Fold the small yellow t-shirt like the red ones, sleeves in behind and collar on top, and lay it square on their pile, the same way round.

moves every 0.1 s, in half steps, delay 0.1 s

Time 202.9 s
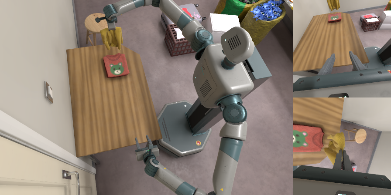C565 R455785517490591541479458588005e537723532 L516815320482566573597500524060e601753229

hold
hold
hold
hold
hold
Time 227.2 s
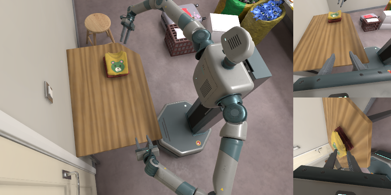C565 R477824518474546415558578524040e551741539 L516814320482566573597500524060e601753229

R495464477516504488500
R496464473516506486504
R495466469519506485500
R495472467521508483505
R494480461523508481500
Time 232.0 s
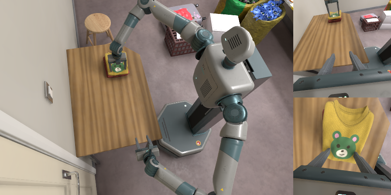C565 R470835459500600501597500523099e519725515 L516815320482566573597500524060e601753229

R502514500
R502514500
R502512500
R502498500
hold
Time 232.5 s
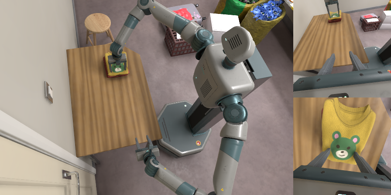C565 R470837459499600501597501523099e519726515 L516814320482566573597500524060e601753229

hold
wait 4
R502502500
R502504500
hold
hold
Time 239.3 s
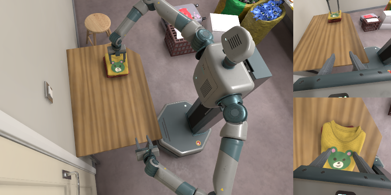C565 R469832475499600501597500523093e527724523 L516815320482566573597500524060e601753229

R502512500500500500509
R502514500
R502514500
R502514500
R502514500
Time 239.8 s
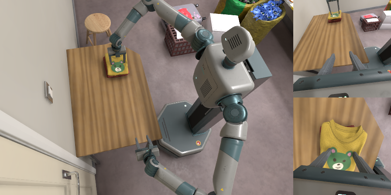C565 R469835475500600500597500523092e526726523 L516815320482566573597500524060e601753229

R502516500
R502516500
R502498500
hold
hold
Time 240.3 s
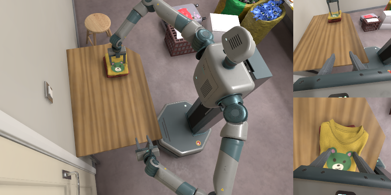C565 R469836475499600501597501523092e526726523 L516814320482566573597500524060e601753229

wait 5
R502502500
hold
R502504500
hold
R502502500
hold
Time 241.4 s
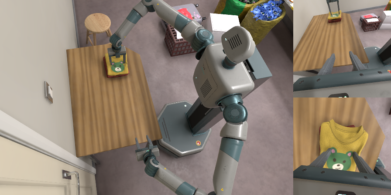C565 R469836475499600500597501523092e526726523 L516815320482566573597500524060e601753229

hold
R502494500
R502486500
R502474500
R502466500
R502458500
R502454500
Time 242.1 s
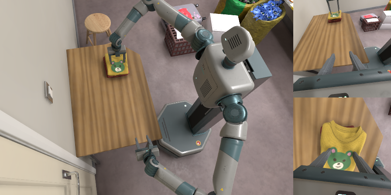C565 R469832475499600501597500523092e527725523 L516815320482566573597500524060e601753229

R502452498
R502450498
R502450500
R502450500
R502454500
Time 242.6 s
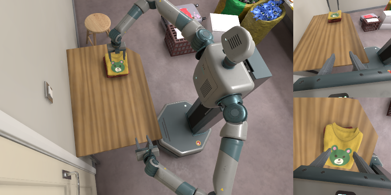C565 R469823475499600500597501523092e529722525 L516815320482566573597500524060e601753229

R502458500
R502462500
R502468500
R502478498
Re495492495
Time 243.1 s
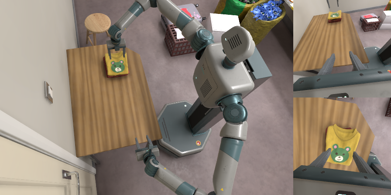C565 R469816475499600501597500523092e531720527 L516815320482566573597500524060e601753229

hold
hold
hold
hold
R511494506500500500503
R523488510500500500506
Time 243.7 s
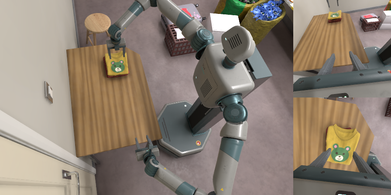C565 R469815475500600501597500523092e531719527 L516815320482566573597500524060e601752229

R534482515
R542478518500500500505
R549476522
R553472524500500500505
R557470525
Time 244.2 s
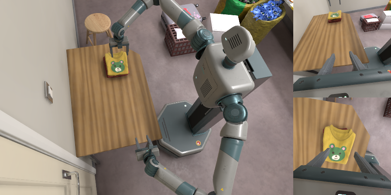C565 R476811478499600501597500523108e538719533 L516814320482566573597500524060e601752229

R561470527500500500505
R565468528
R567468528500500500505
R567468528
R565468528500500498504
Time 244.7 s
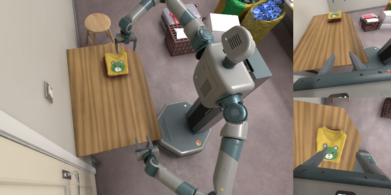C565 R486806483499600500597501523118e549720539 L516815320482566573597500524060e601752229

R561468527
R559470525500500498504
R555472525
R551474522
R546478519
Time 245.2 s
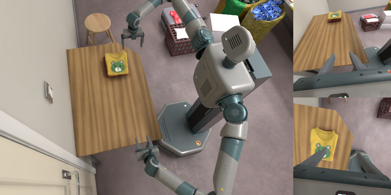C565 R498800489499600500597501523126e561723545 L516815320482566573597500524060e601752229

R538482516
R527486510
hold
hold
hold
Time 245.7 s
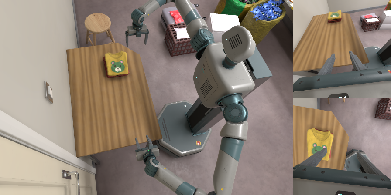C565 R504797492499600500597501523126e569725548 L516814320482566573597500524060e601753229

hold
hold
hold
hold
hold
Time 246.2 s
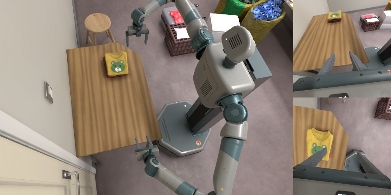C565 R505797492500600500597500523126e569725548 L516815320482566573597500524060e601752229

hold
hold
hold
hold
hold
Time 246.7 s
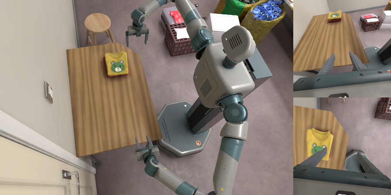C565 R505797492500600501597500523126e569725548 L516815320482566573597500524060e601752229

done
